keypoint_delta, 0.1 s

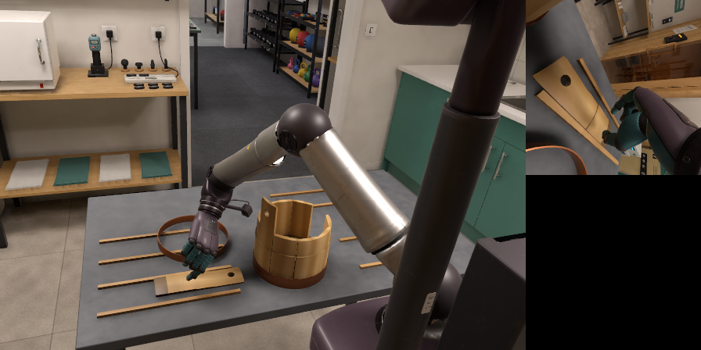R -132 680 780, -54 82 -20, 31 -2 -95, 21, tips 15 22 124, 16 72 125, 6 43 74, -10 41 66, -22 39 60. Base. Camera 729, 3 47 88, 100 -7 0

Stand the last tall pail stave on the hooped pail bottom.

R501506499496499506499500498t500500500i500500500m500500500r500500500l500500500 B500500500
